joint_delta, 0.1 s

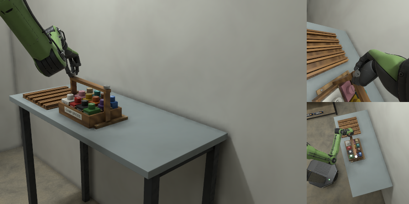R joints 3 30 106 -79 29, 479 -391 181, -6 -22 -97, 89 -45 5, 22, tips 17 26 125, 24 62 126, 7 63 126, -10 41 66. Torso joints 923. Base. Camera -1087 -492 557, 93 -18 -32, -17 -98 4

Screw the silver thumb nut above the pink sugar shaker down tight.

R518501487445676483t500518495i499493498m499495497r500500497 B500500500
